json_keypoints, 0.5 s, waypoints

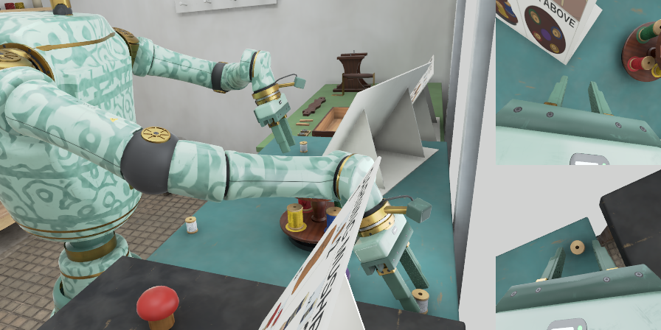R 718 -321 32, 46 -24 -85, -46 -89 0, 52. L 521 120 132, 32 -9 -94, -26 -97 0, 40. Base. Camera 554 -850 472, -13 92 -37, 99 11 -9
{"right": {"points": [662.8, -292.3, 134.0, 734.8, -289.0, 31.6, 701.7, -352.8, 31.5]}, "left": {"points": [482.4, 130.4, 244.7, 513.2, 91.2, 131.5, 528.6, 149.2, 131.5]}, "base": [0.0, 0.0, 0.000]}

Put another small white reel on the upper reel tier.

{"right": {"points": [668.1, -294.5, 123.8, 740.4, -291.2, 21.6, 707.3, -355.1, 21.4]}, "left": {"points": [482.3, 130.6, 244.8, 513.0, 91.2, 131.6, 528.4, 149.2, 131.5]}}
